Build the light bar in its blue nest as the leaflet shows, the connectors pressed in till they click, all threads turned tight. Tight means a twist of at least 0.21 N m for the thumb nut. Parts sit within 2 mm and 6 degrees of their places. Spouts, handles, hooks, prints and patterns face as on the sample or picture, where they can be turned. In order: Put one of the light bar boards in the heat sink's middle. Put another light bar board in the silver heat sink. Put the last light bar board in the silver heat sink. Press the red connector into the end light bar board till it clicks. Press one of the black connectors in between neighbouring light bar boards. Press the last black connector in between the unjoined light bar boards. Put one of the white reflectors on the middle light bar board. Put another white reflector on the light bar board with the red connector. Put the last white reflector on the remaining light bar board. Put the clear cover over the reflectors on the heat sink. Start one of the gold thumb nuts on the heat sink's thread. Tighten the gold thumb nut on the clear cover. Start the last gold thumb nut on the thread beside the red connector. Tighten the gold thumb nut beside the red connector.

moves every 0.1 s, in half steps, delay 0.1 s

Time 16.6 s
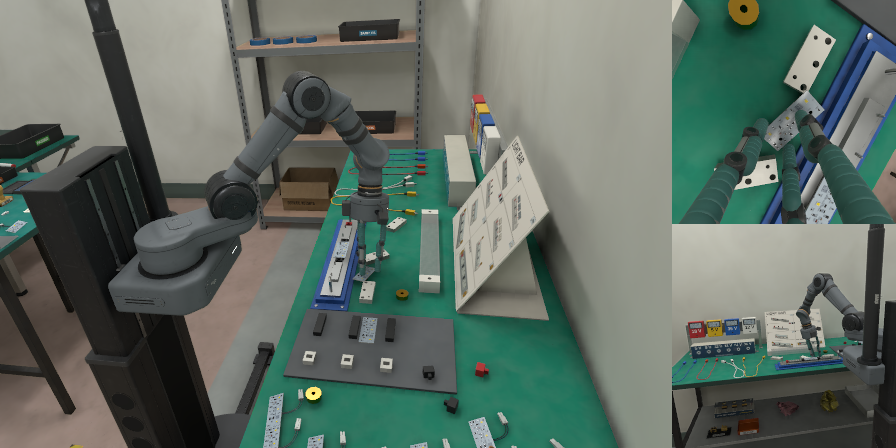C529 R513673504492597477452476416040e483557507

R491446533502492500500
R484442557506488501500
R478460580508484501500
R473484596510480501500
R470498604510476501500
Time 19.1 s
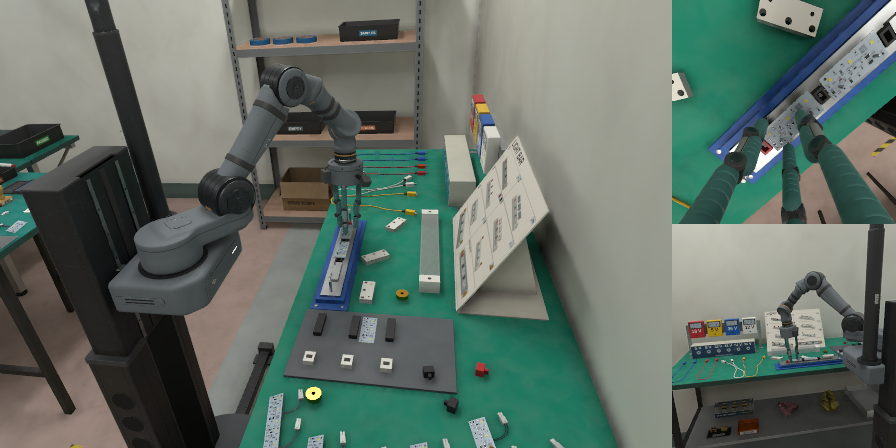C529 R501666548497599490483490402040e469555525

R500502500498500500510
R500502500498500500505
hold
hold
hold
hold
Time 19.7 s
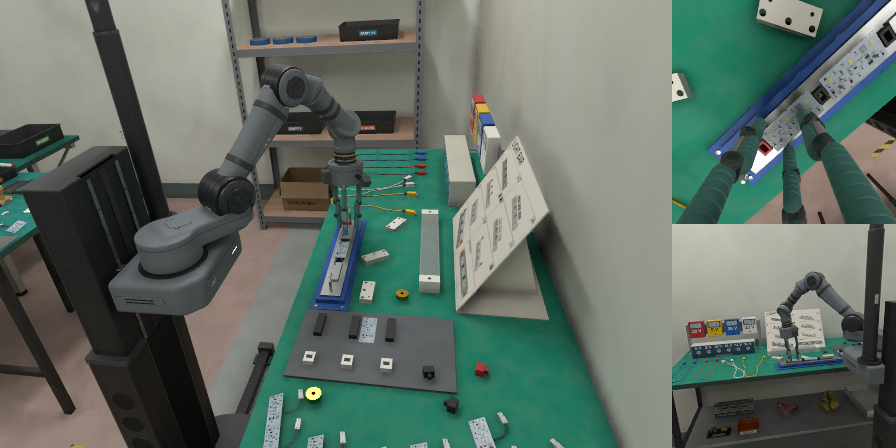C529 R501666548497599489483489402045e469556525

R500484498
R501468494500502500500
R500462476502512500500e482476476
R501466452502522498540
R501480426500532496540
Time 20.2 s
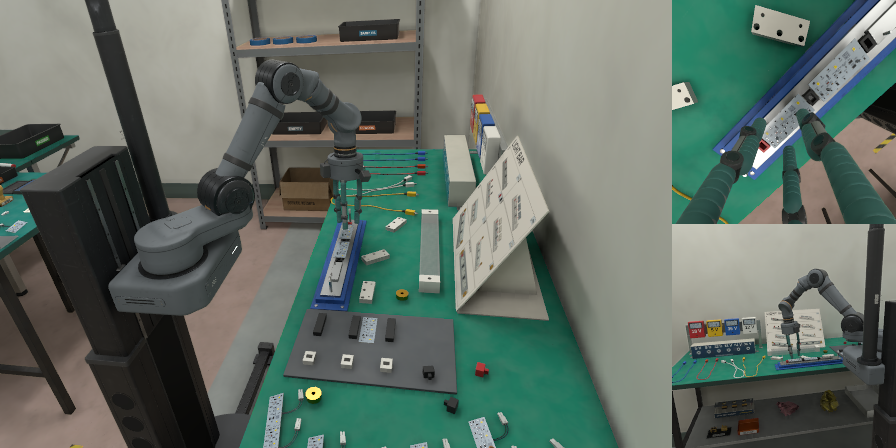C529 R501659543497600491475490404045e465551520

R503492404500542496540
R504500396500548496540
R502500396500548498540
R500500396500546498540
R502500394500548496534
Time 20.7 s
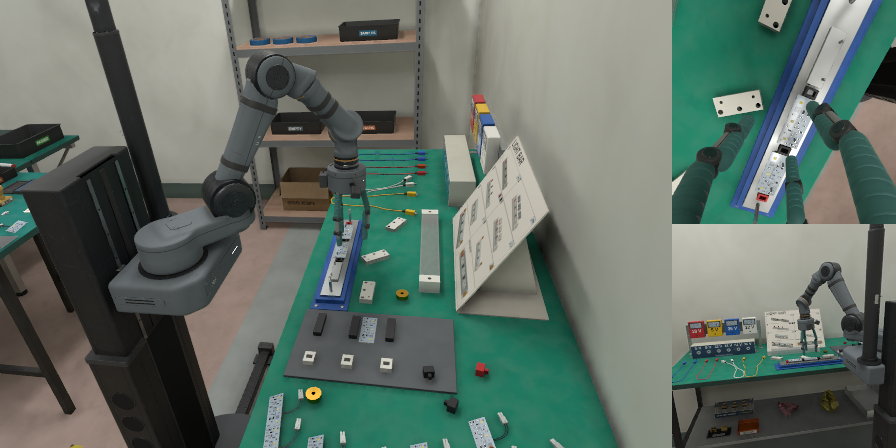C529 R502658518497600493440493420078e464545506

R504500392500548496500
R502500396500546498500
R502500396500548498500
R502500396500548498500
R502500394502546498500
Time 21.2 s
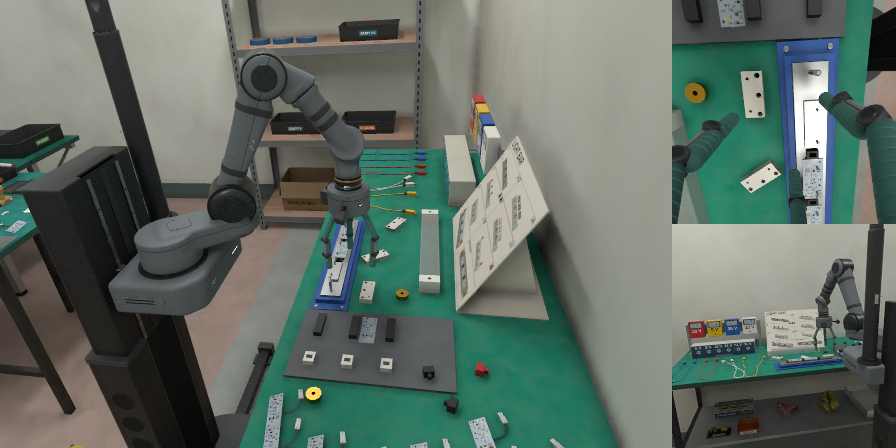C529 R502658489498600496411496455108e464541489

R504500394502546500500
R502498396500546500500e507502448
R502500398500546500500e507502450
R501508404500546500500
R503518408500542500500
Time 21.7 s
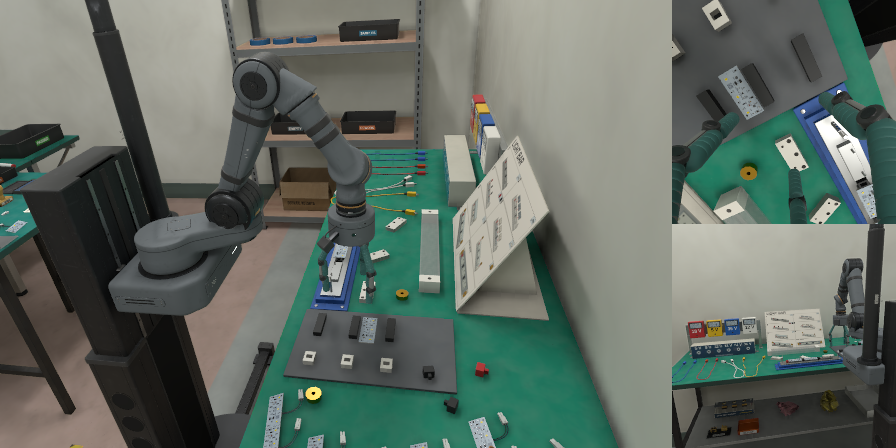C529 R503658460497600499400497498108e465541472

R503540432500528500500
R502556462498516500500
R502552484498508500500
R500536498
R500518500498500498500
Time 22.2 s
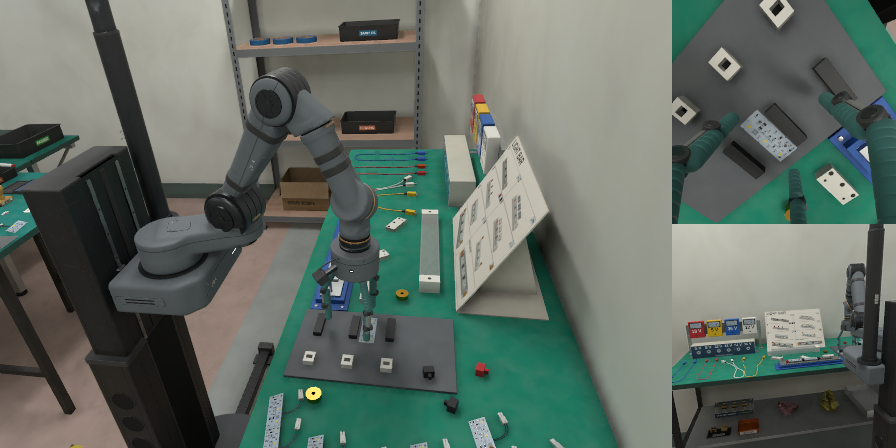C529 R503669447497600500402497519108e475546460

hold
R500500502
hold
hold
R500506500
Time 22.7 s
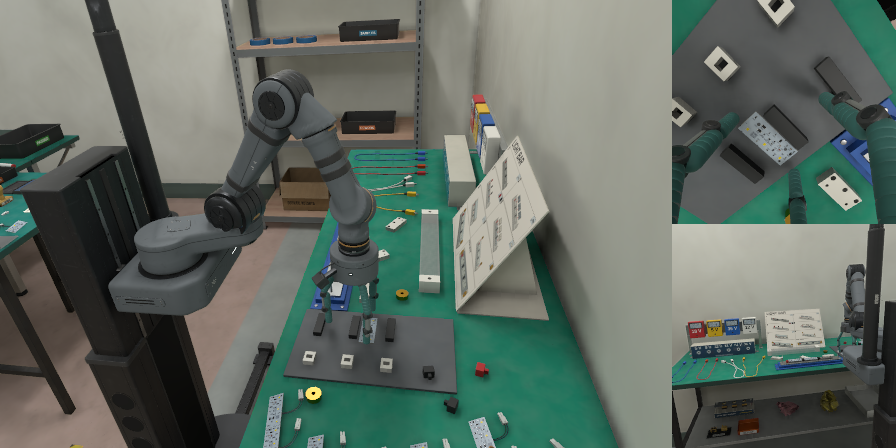C529 R503671447498600500402498519108e476547460

R500512500
R500516500
R502514500
R500508502
hold
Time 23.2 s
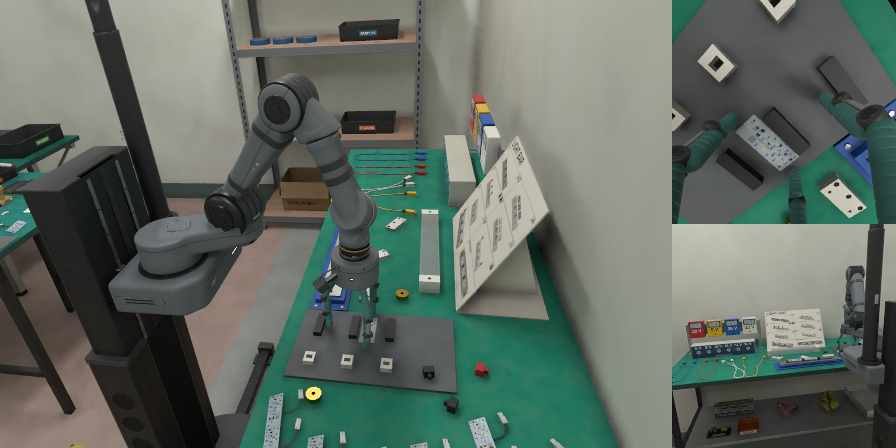C529 R503674447498600500402498519108e478549459

R500500500
R500500500500500500484
hold
hold
hold
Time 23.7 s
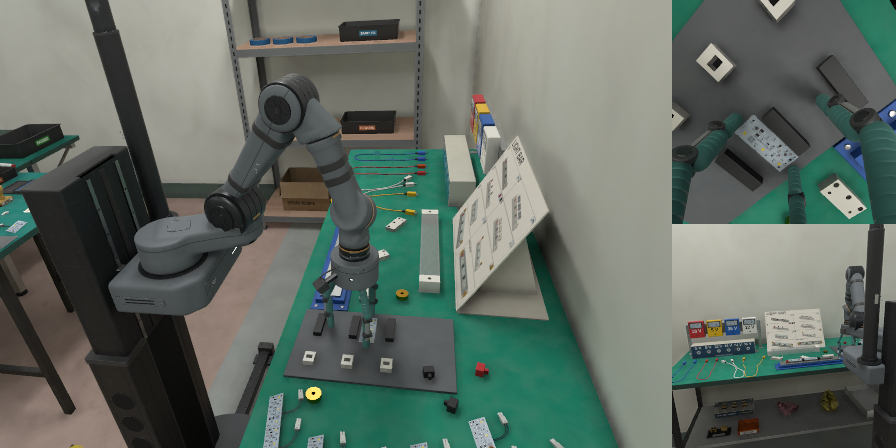C529 R503674447498600500402498519098e479549459

hold
hold
hold
R500502498500500502507
hold
hold
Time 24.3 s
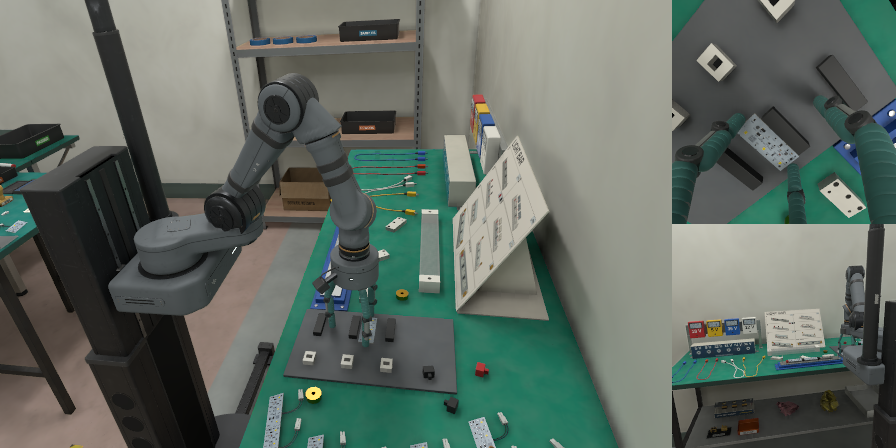C529 R503674447498600500402498519095e478549459

R500502500
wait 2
R500486502
R497468508
R489444527
R481428550502500500500
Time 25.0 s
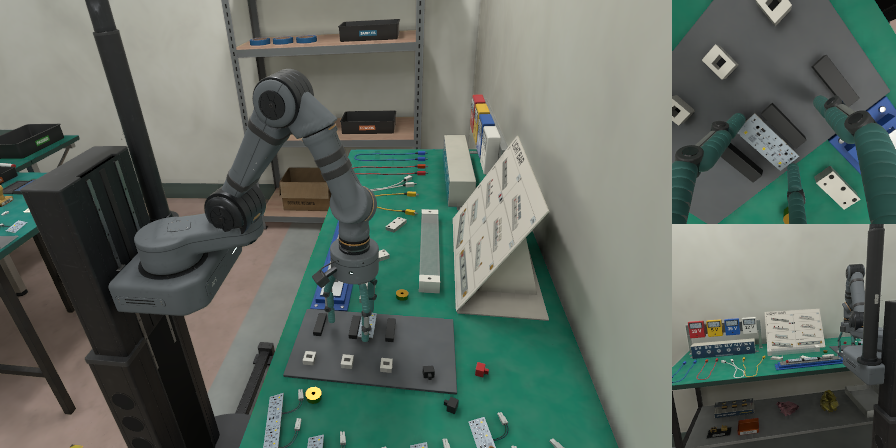C529 R503669448497600500402497519095e476547460

R473434574502498500500
R467450589502498500500
R465474595
R465492597504500502500
R467500597504498500500
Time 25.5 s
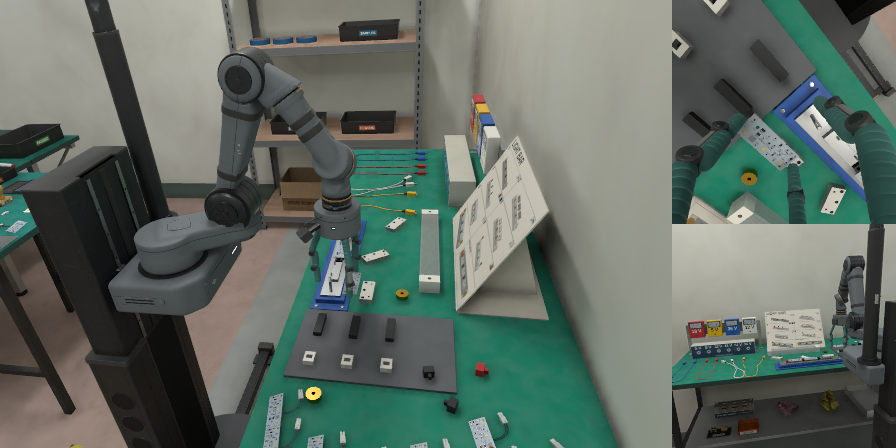C529 R494656473498600501402498518095e456538479

R467500595504498500500
R467500591
R470502580504500500500
R480514556e493502533
R489526533e511508527
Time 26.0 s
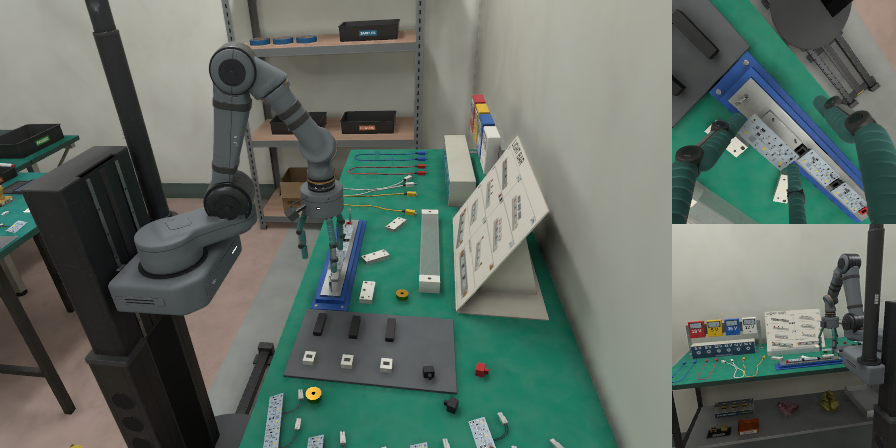C529 R486656494498600503402498517095e450537489

R495530514e522510518
R500528504e523510512
R500516500
hold
R500500498
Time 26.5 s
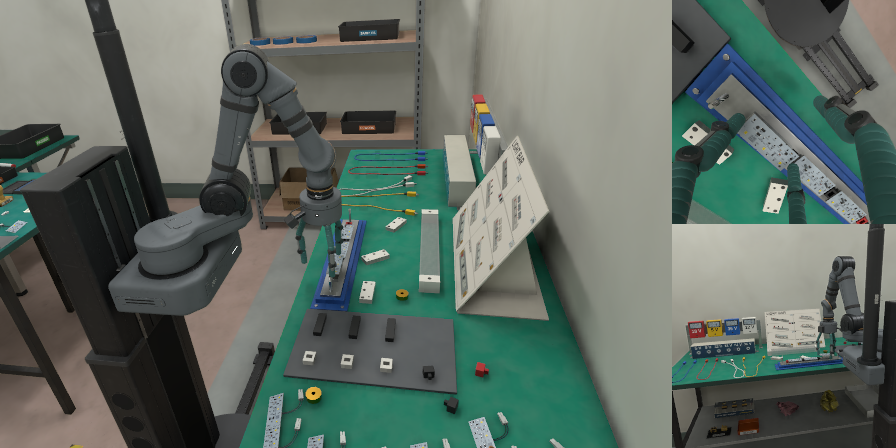C529 R485663497498600503402497517095e454539493

hold
hold
hold
R500502500
R502504500500498498500
R502508500
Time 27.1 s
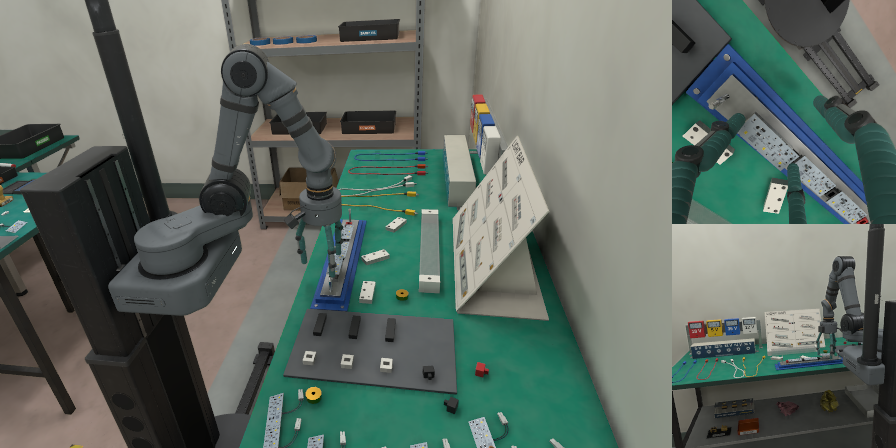C529 R485663497498600503402498517095e455539493

R500510500e505506507
R500510500e505508509
R500512500e507508507
R500512500500500500500e508506505
R500510500e508506503
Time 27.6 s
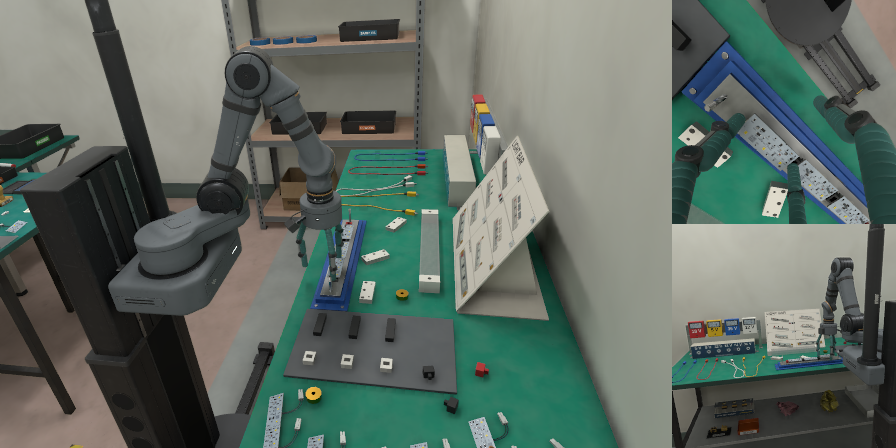C529 R486665497499600504401498516095e456541495

Re504504502
R500502500
hold
hold
R500502500502500500510
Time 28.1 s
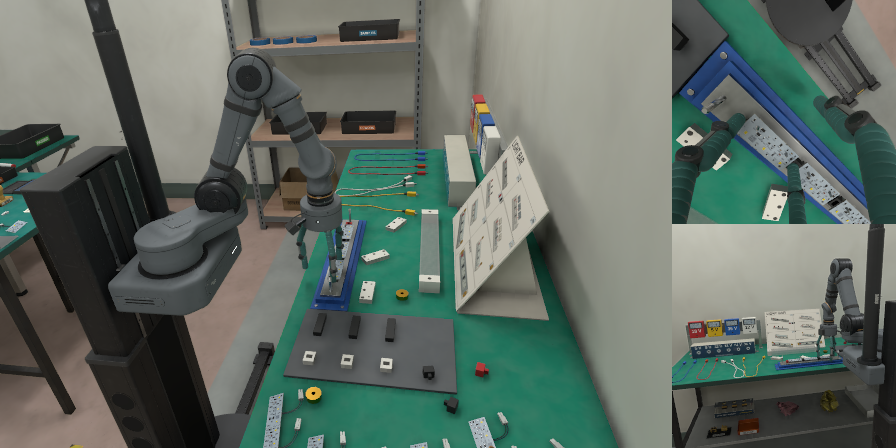C529 R486667497499600503401498516095e457542495

R500502500502500500508
hold
hold
hold
hold
R502488498
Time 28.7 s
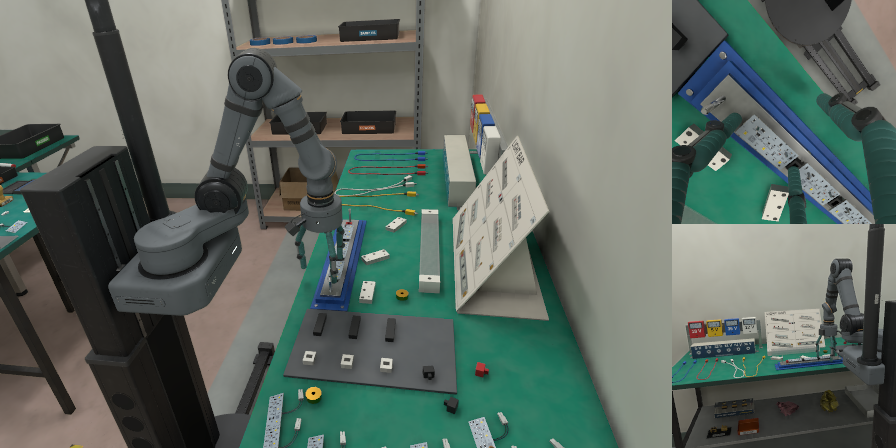C529 R486667497499600504401498516103e457542495

R509476493
R522480476498502500500e493500493
R538492457498504500460
R554498441500506500460
R567500428500506500460
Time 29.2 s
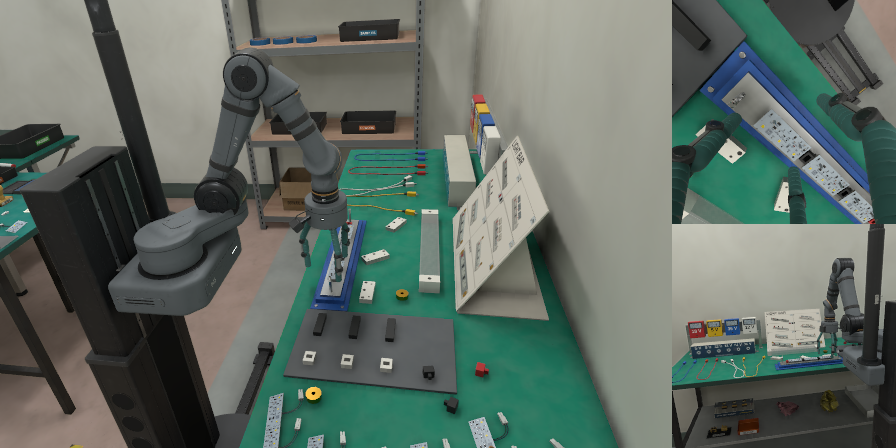C529 R490663492499600503402498518103e457542493

R570500422498506500460
R570500424498508500460
R569500426498508498460
R570500424498506498466
R570500422498506498500
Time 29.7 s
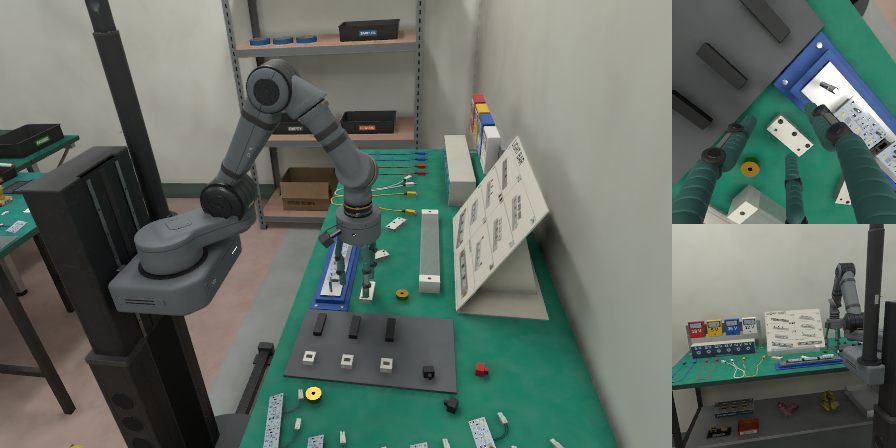C529 R509663472499600503403498524064e471546479

R570500424498508498500
R572500425498508498500
R572500425498506498500
R570500424498506498500
R570500424498508498500
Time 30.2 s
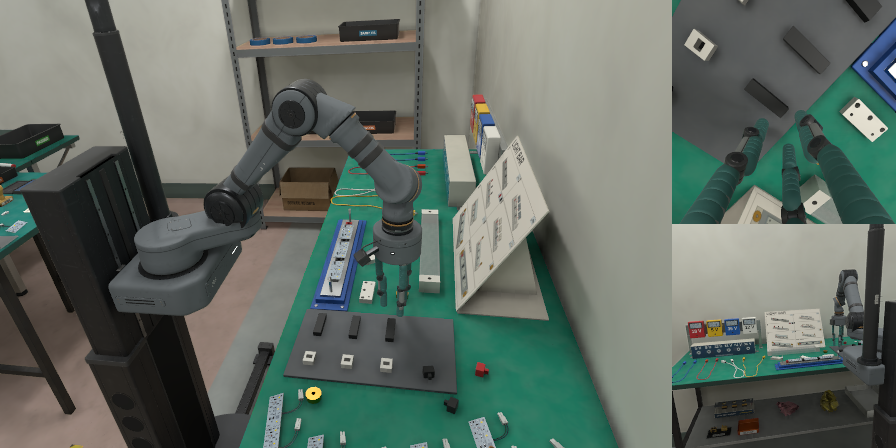C529 R528663450499600502405499530039e484554465

R569500426498508498500
R570502424498506498500
R572508425498506498500
R572514425498508496500
R569516428498506496500
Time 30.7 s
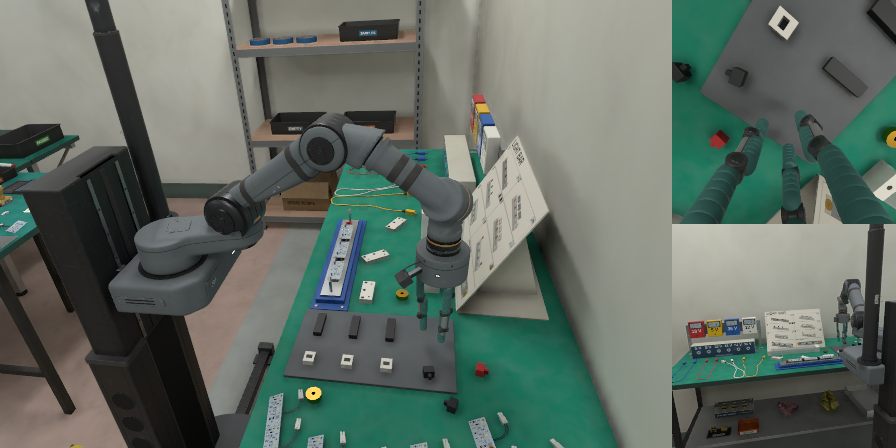C529 R549664428499600500407499537039e500572446

R563514434498506496500
R547510450
R531506469
R517502488
R506500497
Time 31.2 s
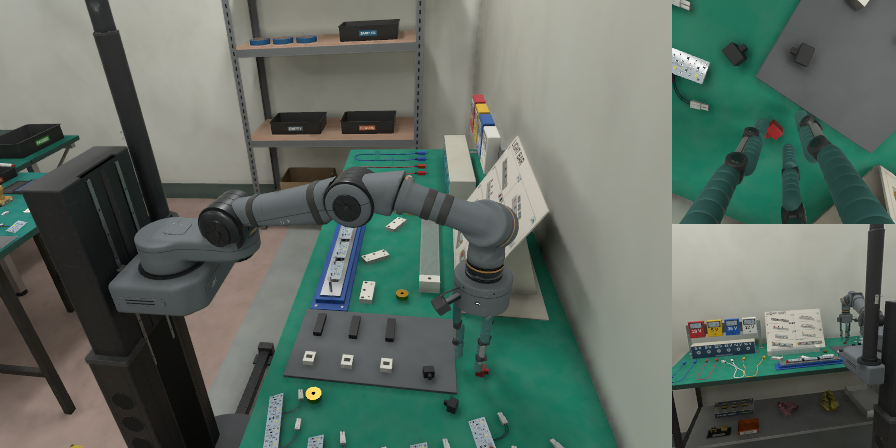C529 R561667414500600500409500541039e506588436

hold
R502500500500502500500
R502500500500502500500
hold
R500500500
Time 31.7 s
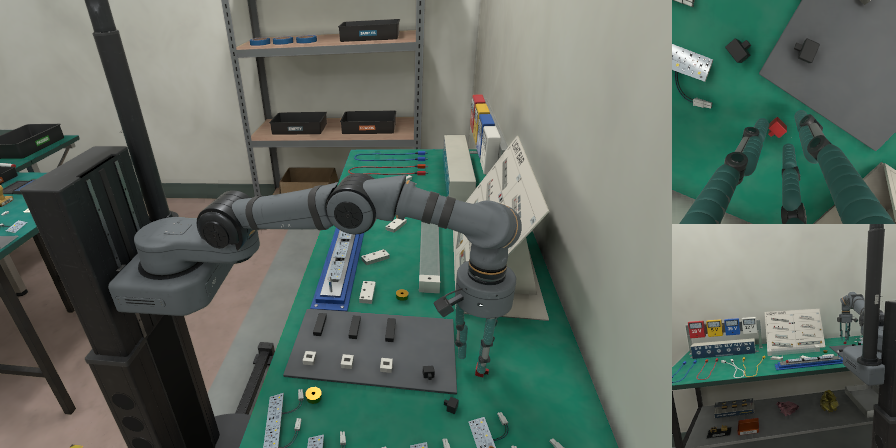C529 R561667414500600499409500542039e506589435

hold
R500504500
R500510500
R500516500
R500518500
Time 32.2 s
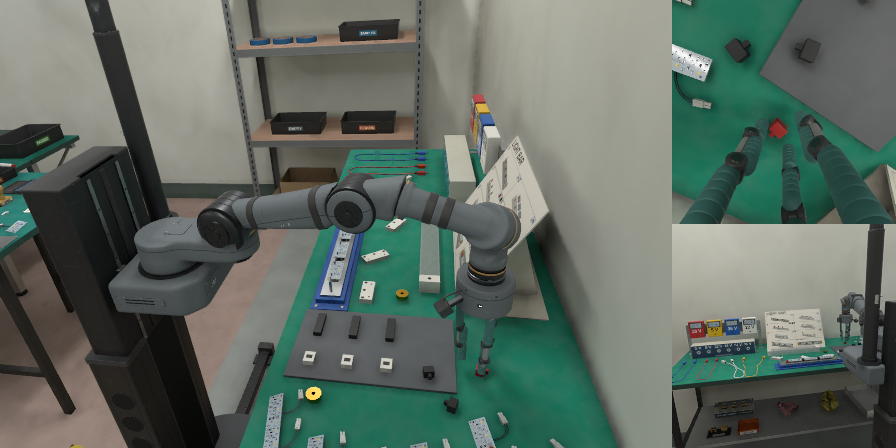C529 R561669414500600499409501541039e506590435

R500516500
R500512500
hold
hold
R500500500498498500483
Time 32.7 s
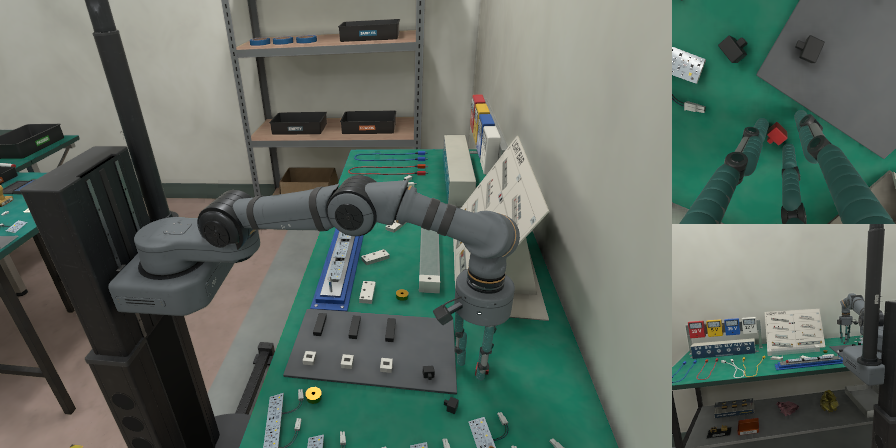C529 R561672414500600499409501542039e506591435

hold
R500500500500500500500
hold
hold
hold
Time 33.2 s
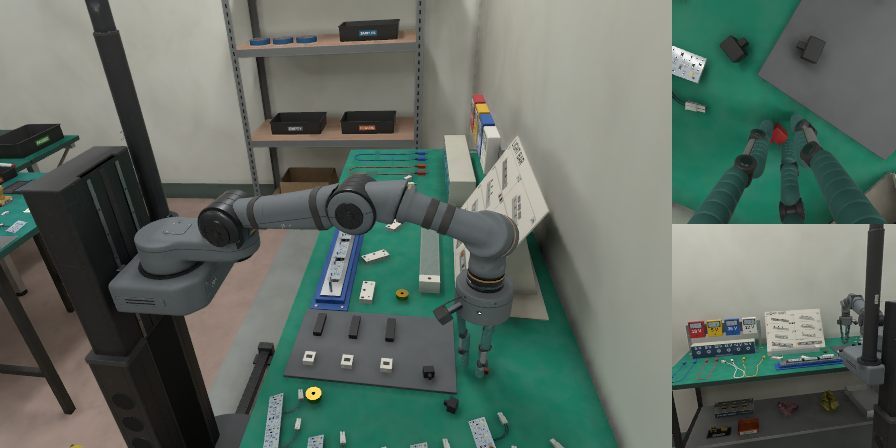C529 R561672414500600499409501541026e506590435

hold
hold
R498488502500498500507
R494480501500494500500
R479484506500480500500
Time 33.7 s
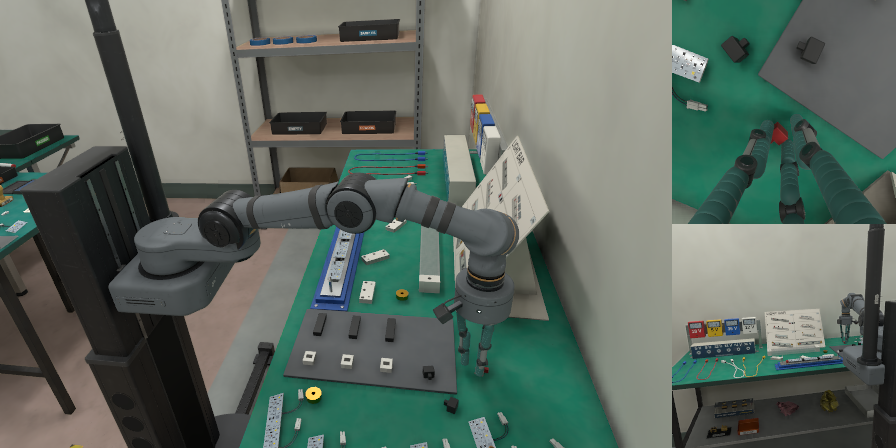C529 R561670414501600499408501540026e506589436

R465494511500464500500
R450498517500450500500e471434525
R440498520500438502500e467438529
R434498522500432502500
R432500522500432502500
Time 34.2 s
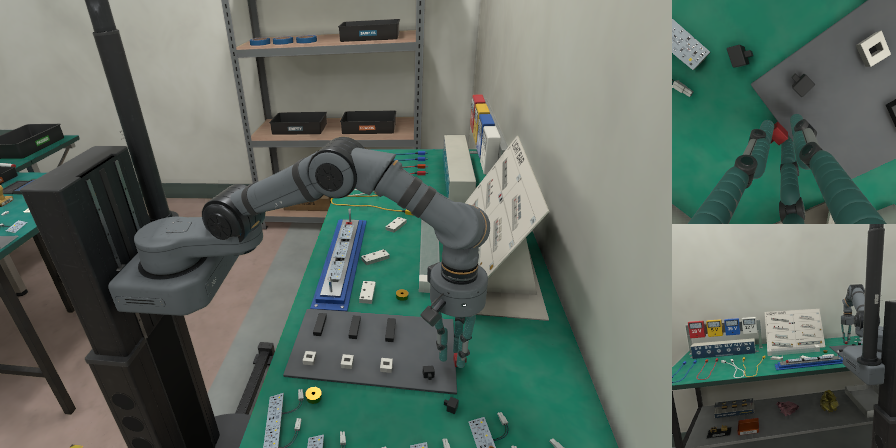C529 R548669419502600499401502490026e497570442

R434502520500434502500
R438502520500438504500
R452500515500452504500
R469502511500468502500
R485506505500484502500
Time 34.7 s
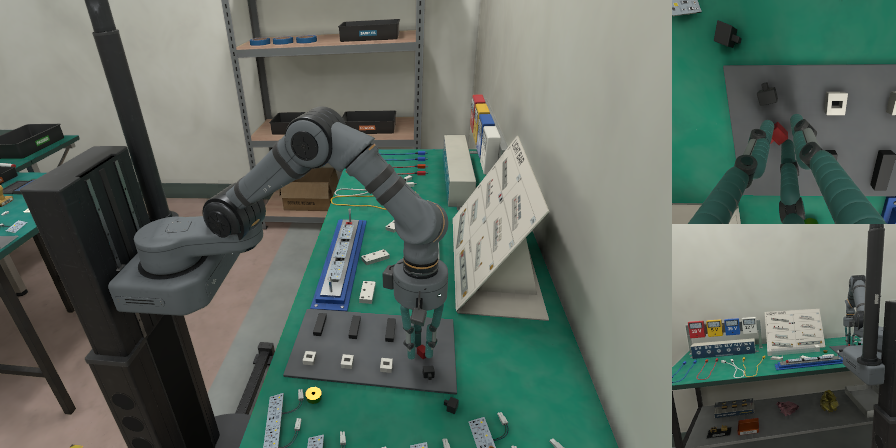C529 R534669423502600499416501446026e491561445

R496510502
hold
R500502500
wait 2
R500500500500500500510
hold
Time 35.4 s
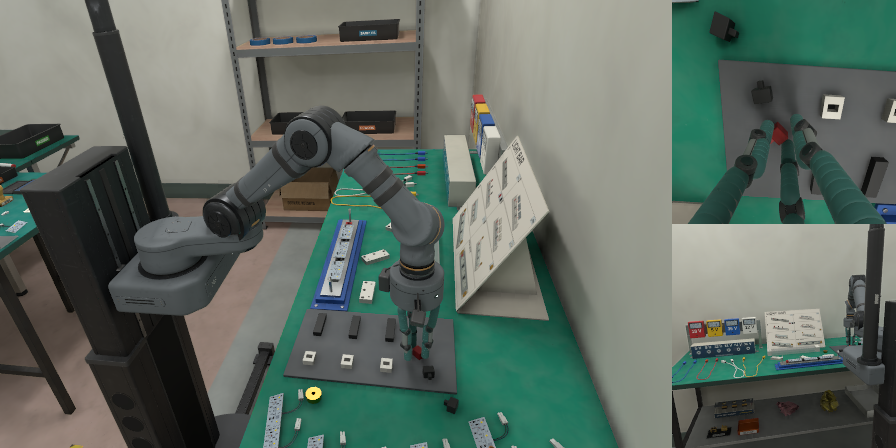C529 R533670423501600499419500442026e490560445

hold
hold
hold
hold
R500484500502502498500
R500466500502506498500
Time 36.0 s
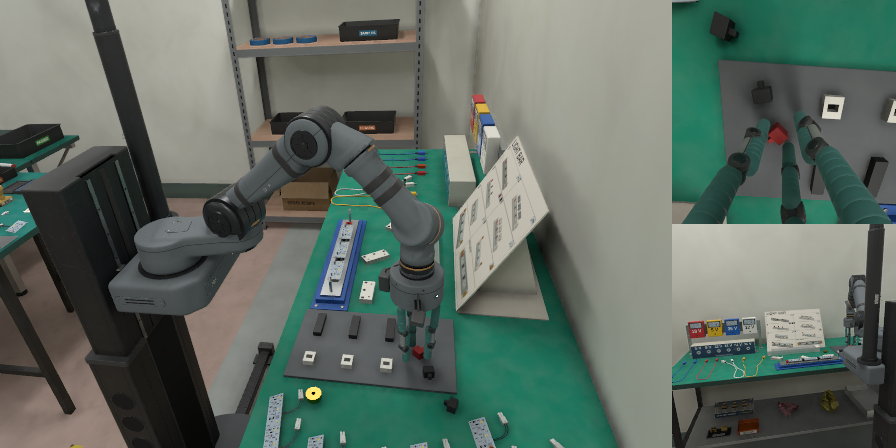C529 R533670423501600499419500442036e490560445

R498468500505520494500
R498480500509536491500
R498490498515552487500
R496496498519562486500
R496500496521566486500
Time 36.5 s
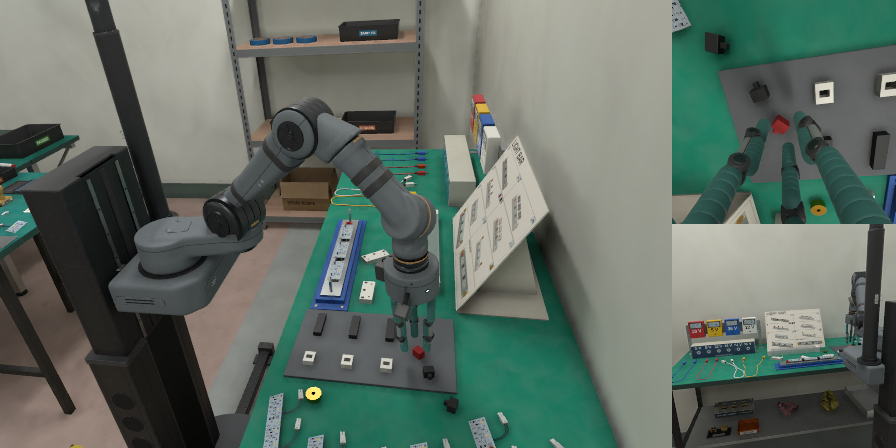C529 R532664423510599506405511471036e483555443

R496500498525568488500
R498500498529566491500
R498502498531566491500
R496502498533564493500
R496500498535564495500
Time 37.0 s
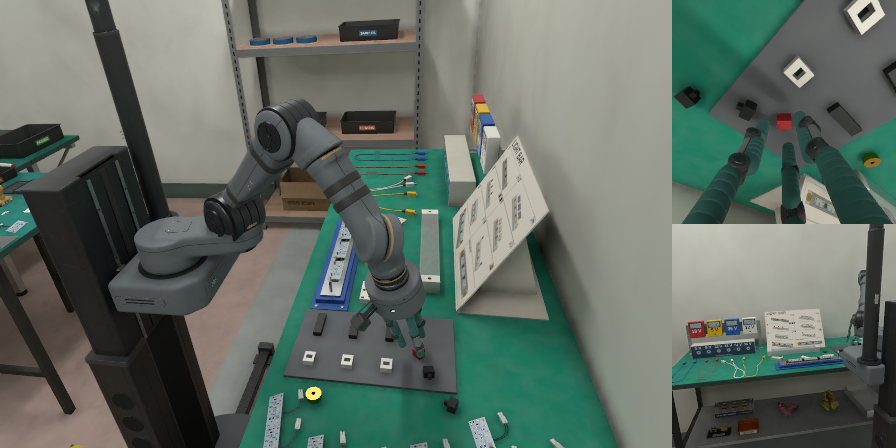C529 R531664422528594519409519538036e478554436

R498500498538562498500
R498502498540560498500
R498502498542558500500
R498502500544558502500
R498500498546556504500
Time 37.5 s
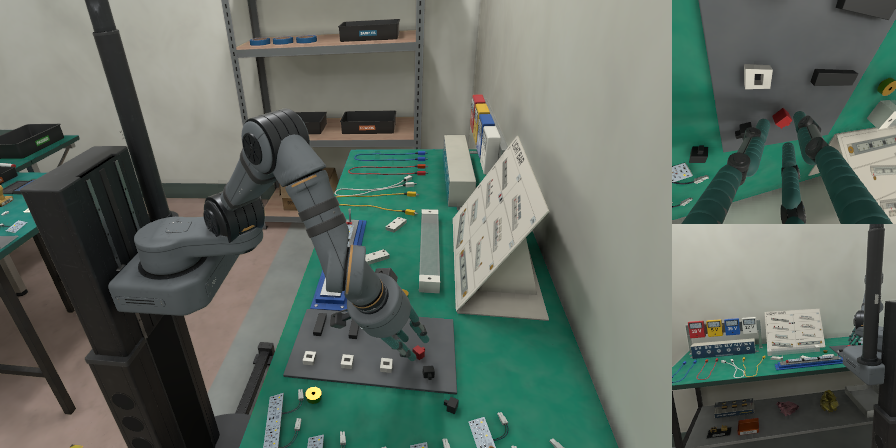C529 R531664422543585531443500582036e474556428

R496502498550552505500
R496502498552550505500
R498502498552550507500
R498502500553548509500
R498502500555544509500
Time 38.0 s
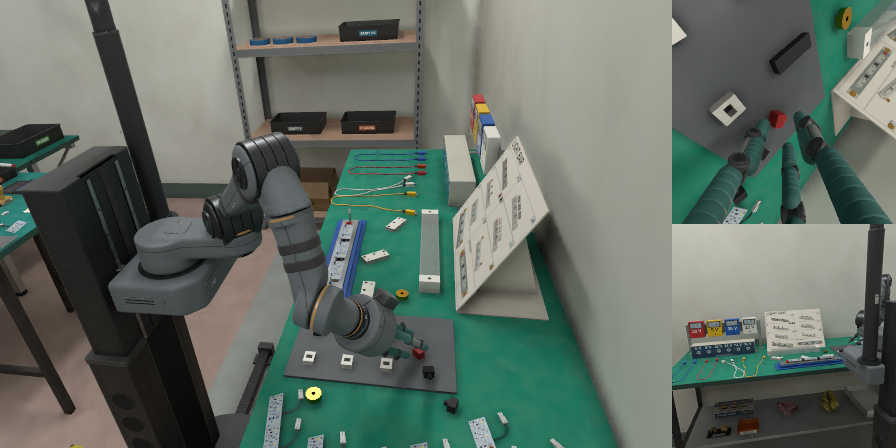C529 R530665421558570541490456589036e471562417

R498502498557542512500
R498504498559540514500
R498502500559536514500
R498502498555530511500
R498502498541522508500
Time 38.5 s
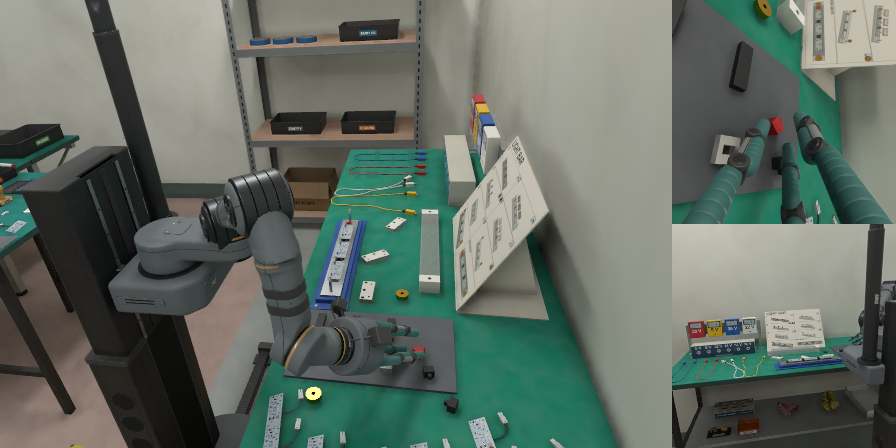C529 R530666421569552550527417549036e469572403

R498502500525512506500
R500500502512506503500
R502500502504502500500
hold
hold
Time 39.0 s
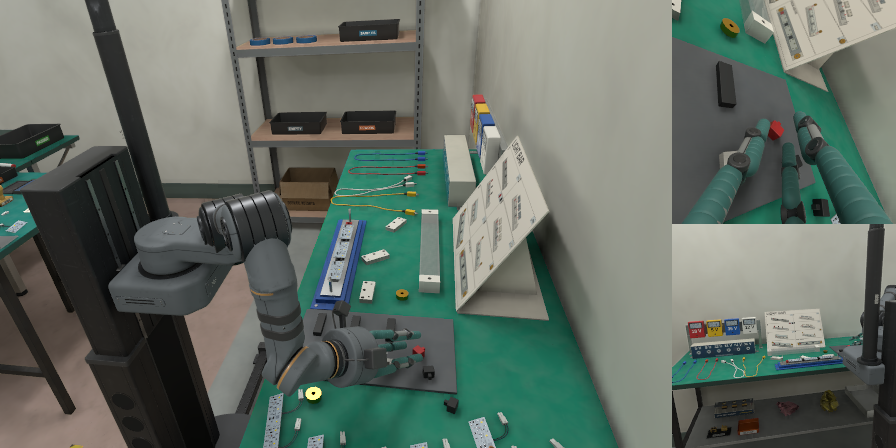C529 R529666421573544553536410525036e468577398

R502504502
R506510505
R511516507500502500500
R513518509500504500500
R511516509
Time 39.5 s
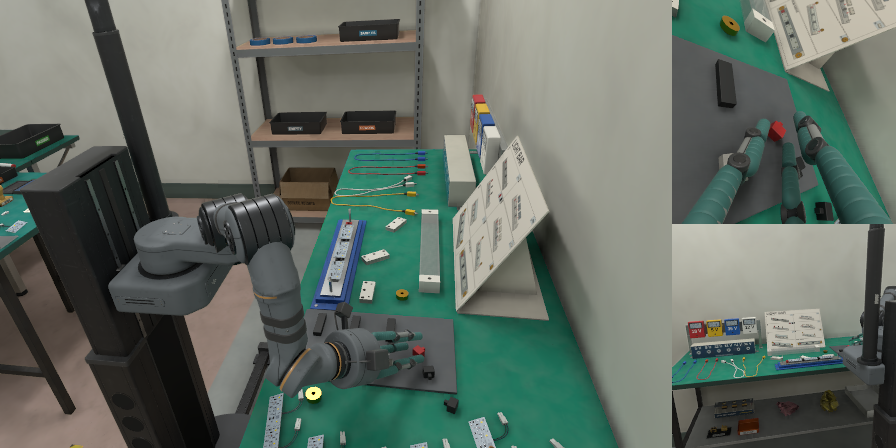C529 R531668422573544553536410525036e470579398

R507512507
hold
R502500500
R500500500500502500487
hold
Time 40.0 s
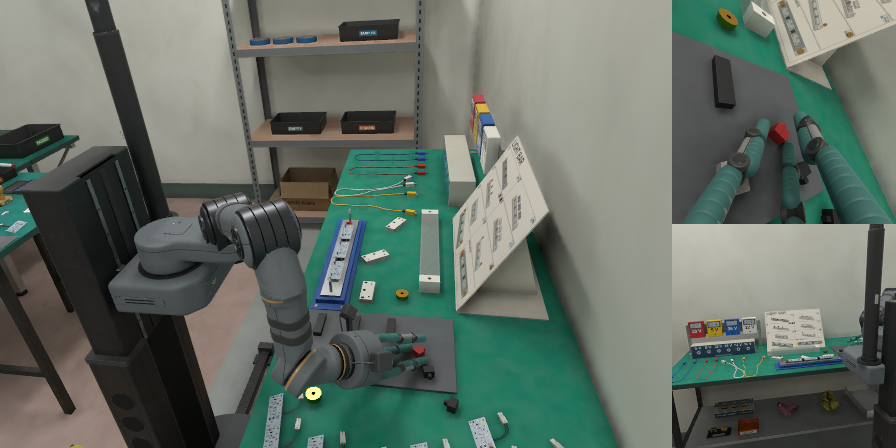C529 R533670423574544552536410525036e471581399

R500500500
hold
hold
hold
hold
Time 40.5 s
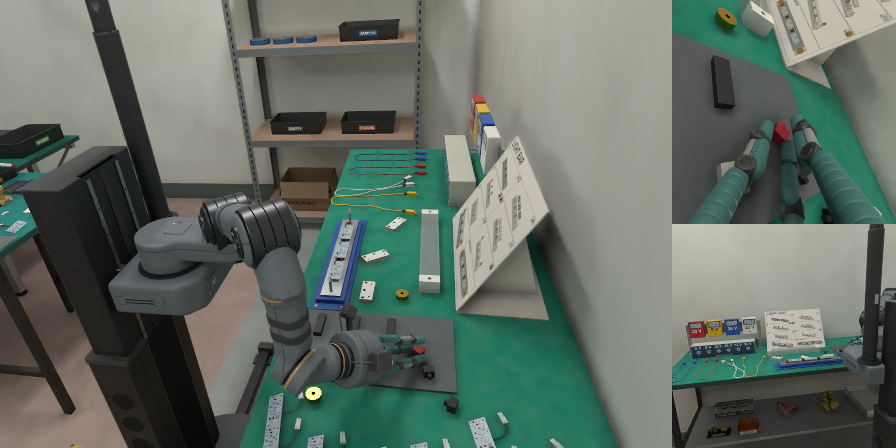C529 R533670423574544551536410525026e471581399

R500500500500500500507
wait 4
R498486500500500502500
R494474499499500506500
R480478500500500520500
R464488501503502534500
R447492503503504551500
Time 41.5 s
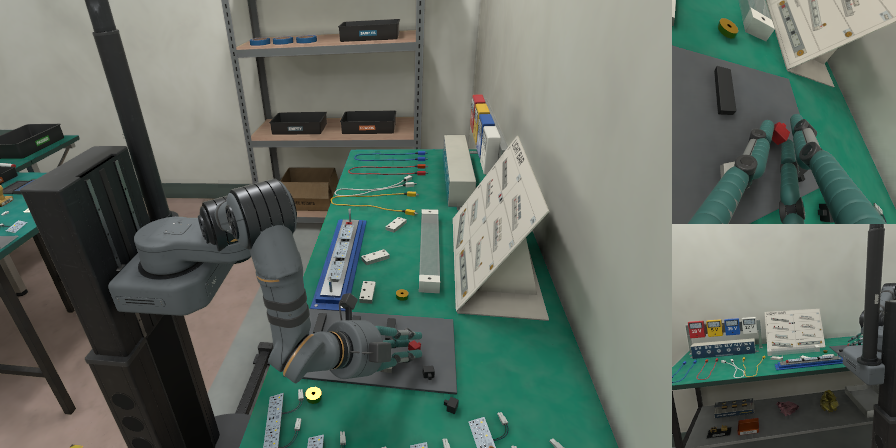C529 R529666423569551551546414524026e470574402

R436494502500506562500
R432496501495510568500
R432498501493512568500
R432498501492516566500
R432498499487518567500
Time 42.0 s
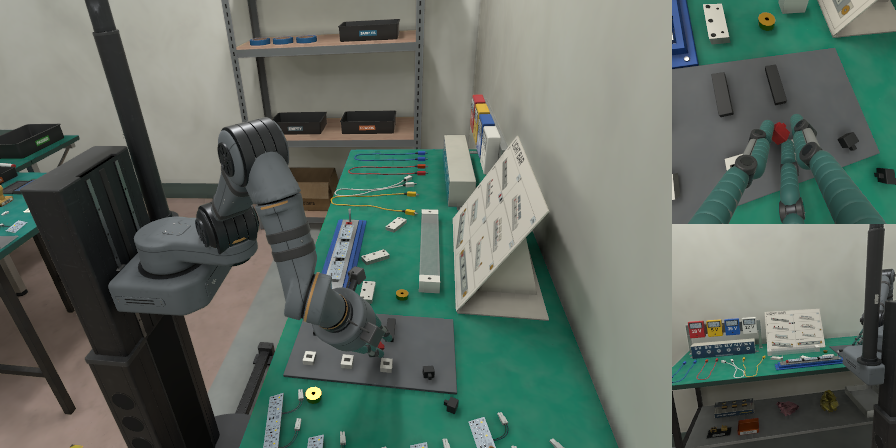C529 R512665424535583544587454518026e468555416

R432500501484518565500
R432500501480520564500
R432500501476520562500
R432500501470520561500
R436502502468520557500
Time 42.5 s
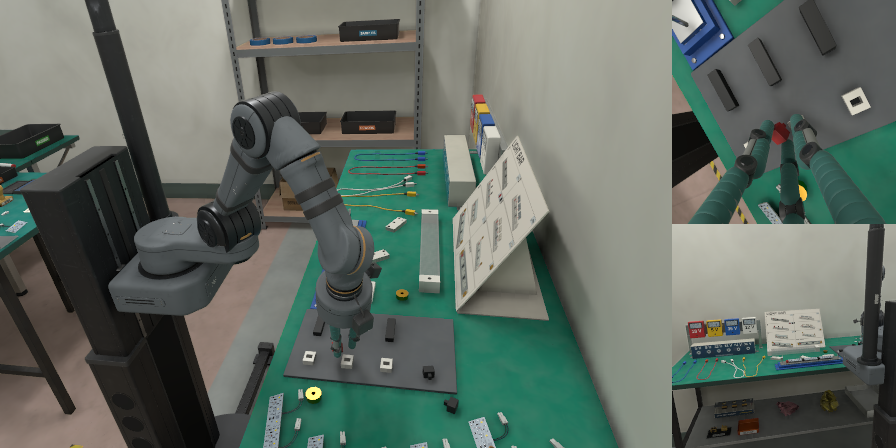C529 R493664424488596525599512502026e472549430

R441504502469518549500
R454508502476512538500
R472510501484508525500
R486508501
R496502502498500504500
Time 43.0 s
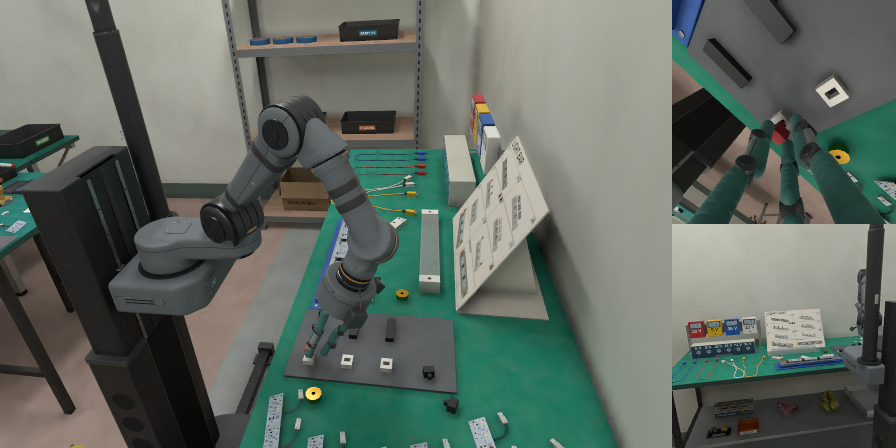C529 R482666425458590509589543483026e481553438

hold
R500500500
hold
hold
R498502502
R498508502
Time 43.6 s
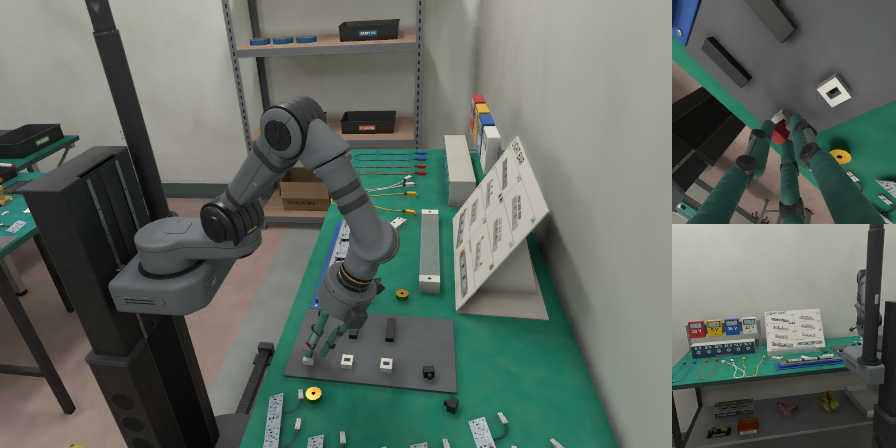C529 R482666425457590508589543483026e482553438

R500512500
R500514500
R500514500
R500510500
hold
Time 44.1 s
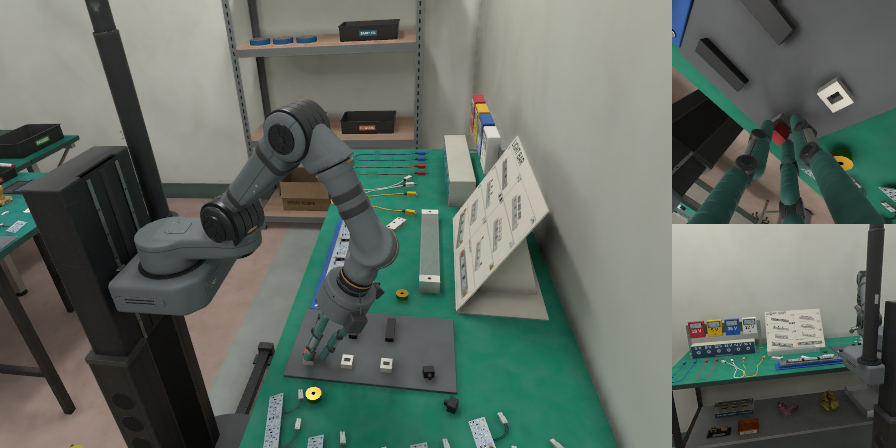C529 R481669425457590508588544483026e483555437

hold
R502502500500500500510
R502502500500500498506
hold
R498500500500500500500
